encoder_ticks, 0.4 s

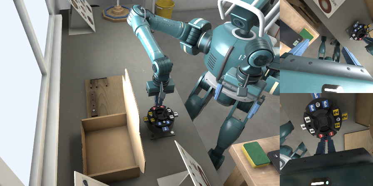R joints 120 37 -115 109 -69 77 10, 419 -139 127, -1 0 -100, 82 -57 -1, 9. L joints 139 35 -107 95 -50 100 -123, 401 150 322, 0 0 -100, 0 -100 0, 110. Torso joints 317. Base. Camera 985 250 878, -52 -47 -71, -68 74 2
3413,2464,742,3291,1267,2928,2159,9,3625,2442,832,3125,1478,3180,654,110,317,0,0,2048

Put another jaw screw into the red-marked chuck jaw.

3408,2466,739,3292,1261,2923,2159,0,3625,2443,833,3125,1478,3180,654,110,317,0,0,2048
